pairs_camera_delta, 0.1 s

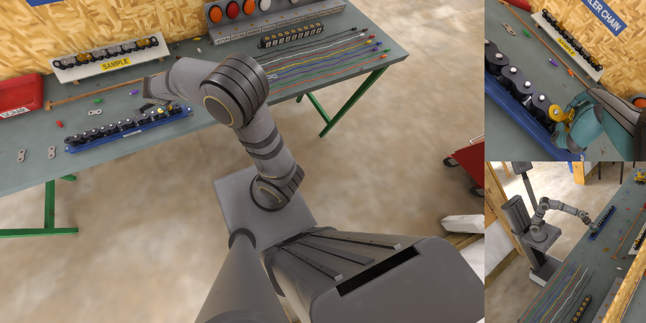R -309 -211 656, -7 39 92, -41 -85 33, 8, tips 16 24 90, 15 53 92, 5 37 53. Base. Camera 577, 0 -36 -93

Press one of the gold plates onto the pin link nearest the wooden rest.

position x=+0 y=-5 z=-11 grip=+4 thumb thumb_x=-1 thumb_y=-3 thumb_z=+0 index index_x=-1 index_y=+3 index_z=+0 middle middle_x=+0 middle_y=+0 middle_z=+0
